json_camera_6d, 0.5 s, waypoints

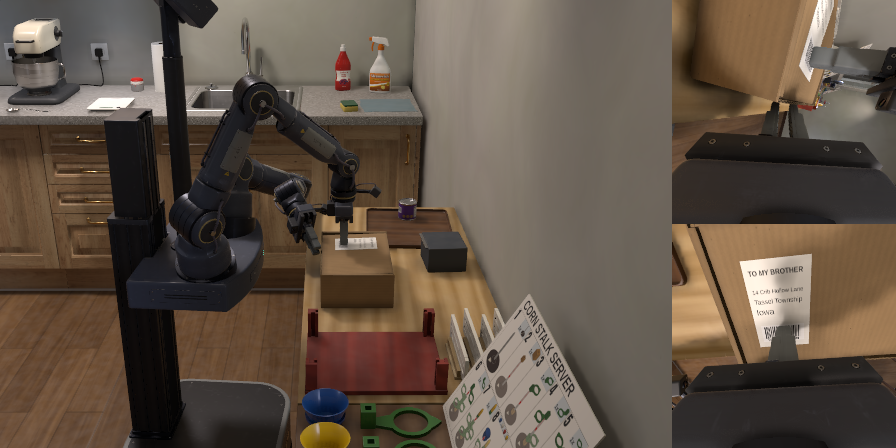R 22 45 2057, 1 92 39, 1 39 -92, 0. L -56 67 2075, 37 71 -60, 17 -69 -70, 13. Base. Camera 938, 0 -92 -39
{"right": {"position": [0.022, 0.045, 2.057], "rotation": [1.000, -0.011, 0.002, 0.006, 0.385, -0.923], "gripper": 0.000}, "left": {"position": [-0.056, 0.067, 2.075], "rotation": [0.913, -0.158, 0.377, 0.172, -0.689, -0.704], "gripper": 0.013}, "base": [0.000, 0.000, 0.000]}

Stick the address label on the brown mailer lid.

{"right": {"position": [0.072, 0.024, 2.068], "rotation": [1.000, 0.000, 0.008, 0.007, 0.384, -0.923], "gripper": 0.000}, "left": {"position": [-0.054, 0.067, 2.075], "rotation": [0.911, -0.158, 0.380, 0.174, -0.689, -0.704], "gripper": 0.013}, "base": [0.000, 0.000, 0.000]}
